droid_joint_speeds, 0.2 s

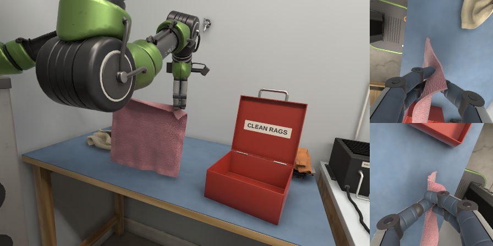R joints -2 -20 136 13 -75 161, 390 -185 269, 5 0 -100, -92 -38 -5, 0, tips 0 -6 144, 12 -2 143, -12 7 147. L joints -44 -15 131 -33 -84 -132, 361 36 271, 10 -5 -99, 98 16 9, 0, tips 0 6 146, 12 -3 147, -12 -4 147. Torso joints 798. Base. Camera -257 -481 397, 89 38 -25, 41 -91 7

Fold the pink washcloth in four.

[-0.03, 0.20, -0.48, 0.00, 0.27, -0.04, 1.00, 0.000, 0.000, 0.000, 0.000, 0.000, 0.000, 0.000, 0.000, 0.000, 0.30, 0.08, -0.40, 0.13, 0.42, -0.06, 1.00, 0.000, 0.000, 0.000, 0.000, 0.000, 0.000, 0.000, 0.000, 0.000, 0.000, 0.000, 0.000, 0.00]
